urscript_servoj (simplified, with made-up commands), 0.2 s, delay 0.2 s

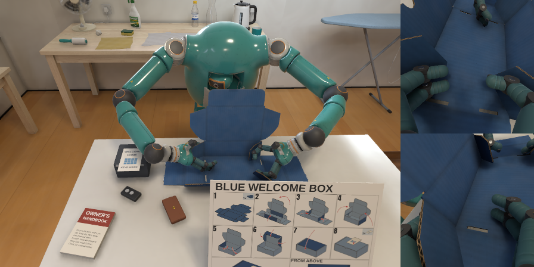R joints 77 58 -53 79 139 -75 8, 491 -94 31, -35 85 -40, 94 30 -18, 70, tips 0 -43 144, 12 43 145, -12 43 145. L joints 78 60 -49 89 -65 58 -139, 555 82 32, -1 -78 -63, -98 -13 17, 49, tips 0 34 129, 12 -32 130, -12 -32 131. Torso joints 345. Base. Camera 1193 -157 734, -77 3 -64, 3 100 1
right: servoj([1.3354, 1.0193, -0.9244, 1.3770, 2.4313, -1.3103, 0.1416])
right: rq_move(114)
right: set_thumb([0.000, -0.043, 0.144])
right: set_index([0.012, 0.043, 0.145])
right: set_middle([-0.012, 0.043, 0.145])
left: servoj([1.3540, 1.0539, -0.8488, 1.5606, -1.1294, 1.0111, -2.4181])
left: rq_move(157)
left: set_thumb([0.000, 0.034, 0.129])
left: set_index([0.012, -0.032, 0.130])
left: set_middle([-0.012, -0.032, 0.131])
set_torso([0.345])
set_base([0.000, 0.000, 0.0000])

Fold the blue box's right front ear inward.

right: servoj([1.3426, 0.9928, -0.9461, 1.3341, 2.4228, -1.3336, 0.1521])
right: rq_move(86)
right: set_thumb([0.000, -0.042, 0.144])
right: set_middle([-0.012, 0.072, 0.142])
left: servoj([1.3094, 1.1556, -0.8033, 1.5624, -1.0354, 1.0636, -2.4980])
left: rq_move(209)
left: set_thumb([0.000, 0.021, 0.130])
left: set_index([0.012, -0.018, 0.131])
left: set_middle([-0.012, -0.018, 0.131])
set_torso([0.344])
